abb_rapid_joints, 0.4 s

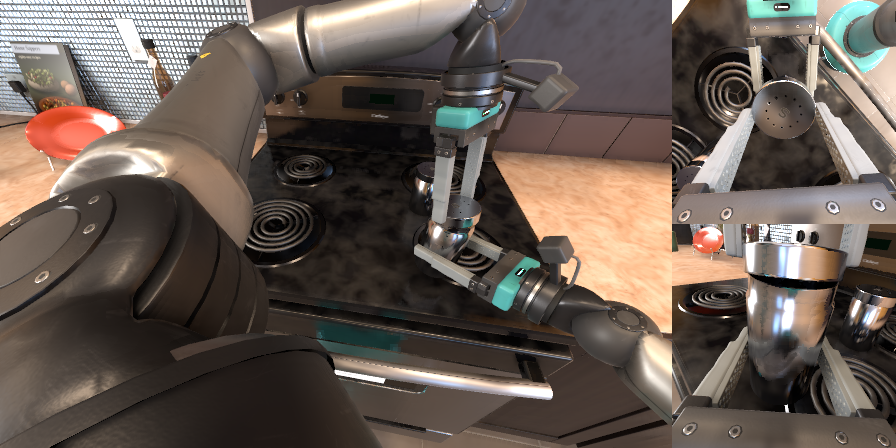R joints 61 18 -85 88 -40 23 -80, 378 222 1001, -4 98 -17, 100 4 0, 65. L joints 104 63 -88 108 107 -94 143, 378 217 1089, 2 -18 -98, -99 -11 0, 67. Torso joints 268. Camera 58 68 1324, 43 60 -67, 82 -58 0
T_ROB_R: MoveAbsJ [61.4,18.3,-84.9,87.9,-40.1,23.2,-79.8], vmax, fine, tool0;
T_ROB_R: g_MoveTo 64.7;
T_ROB_L: MoveAbsJ [104.5,63.1,-87.7,107.9,107.1,-94.1,143.1], vmax, fine, tool0;
T_ROB_L: g_MoveTo 67.4;
Set_torso [268.1];

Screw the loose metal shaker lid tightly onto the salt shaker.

T_ROB_R: MoveAbsJ [61.5,18.2,-85.0,88.0,-40.1,23.1,-79.7], vmax, fine, tool0;
T_ROB_R: g_MoveTo 54.0;
T_ROB_L: MoveAbsJ [105.9,57.8,-89.4,108.4,103.5,-98.6,148.1], vmax, fine, tool0;
T_ROB_L: g_MoveTo 54.0;
